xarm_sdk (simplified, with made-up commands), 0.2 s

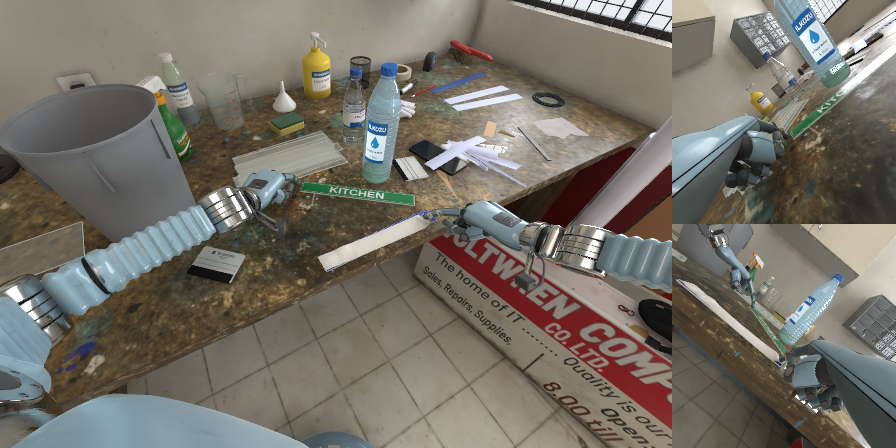R 583 -114 914, 11 13 -98, 64 75 18, 0, tips 35 119 86, 32 167 127, 6 62 69, -9 58 63, -21 58 57. L 566 310 913, 15 2 -99, -99 -7 -15, 0, tips 34 -119 86, 32 -167 127, 6 -62 69, -10 -58 63, -22 -58 57. Head 17 49. Camera 101 23 1435, 63 19 -75, 29 -96 0
right.set_servo_cartesian([582.7, -113.7, 913.5, 169.9, 0.0, 139.8])
right.set_gripper_position(0)
right.move_thumb(34.5, 119.3, 85.7)
right.move_index(31.8, 166.9, 127.0)
right.move_middle(6.1, 62.5, 68.9)
right.move_ring(-9.2, 58.2, 62.6)
right.move_little(-21.0, 57.8, 56.6)
left.set_servo_cartesian([566.4, 309.8, 913.4, -171.2, 0.5, -85.8])
left.set_gripper_position(0)
left.move_thumb(34.1, -119.1, 85.6)
left.move_index(31.7, -167.1, 127.4)
left.move_middle(6.2, -62.3, 68.9)
left.move_ring(-9.6, -57.8, 63.1)
left.move_little(-21.7, -57.7, 56.8)
head.move(17.1, 48.6)

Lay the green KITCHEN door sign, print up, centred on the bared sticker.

right.set_servo_cartesian([582.8, -114.3, 911.6, 170.5, 0.1, 139.7])
right.move_thumb(34.7, 119.1, 85.7)
right.move_index(32.0, 163.3, 128.3)
right.move_middle(5.9, 61.8, 69.3)
right.move_ring(-9.5, 58.1, 62.5)
right.move_little(-20.8, 58.0, 57.1)
left.set_servo_cartesian([566.8, 308.4, 913.2, -171.1, 0.4, -85.7])
left.set_gripper_position(3)
left.move_thumb(34.0, -119.1, 85.6)
left.move_index(31.6, -166.6, 126.7)
left.move_middle(6.1, -62.4, 69.3)
left.move_ring(-10.0, -58.0, 62.7)
left.move_little(-21.2, -57.6, 56.8)
head.move(17.2, 48.6)
